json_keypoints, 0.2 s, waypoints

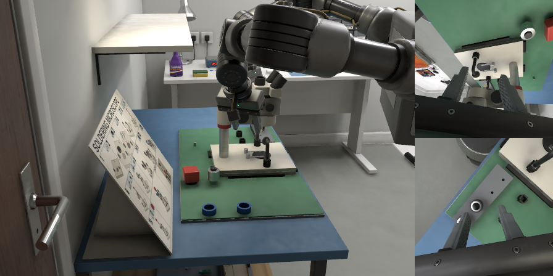R 528 -285 914, -28 11 -95, 30 95 2, 47. L 487 124 975, -9 -49 -86, 98 -18 0, 52. Camera 304 1162 1360, 25 -89 -37, -96 -27 -1
{"right": {"points": [562.0, -297.8, 1028.3, 518.1, -316.6, 913.3, 537.8, -253.0, 914.6]}, "left": {"points": [497.7, 182.9, 1078.8, 521.8, 117.0, 975.1, 451.4, 130.1, 975.2]}}

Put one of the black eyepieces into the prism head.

{"right": {"points": [563.1, -320.2, 992.3, 513.8, -334.8, 878.9, 539.9, -273.6, 879.2]}, "left": {"points": [497.7, 183.4, 1078.7, 521.7, 117.4, 975.0, 451.3, 130.5, 975.0]}}
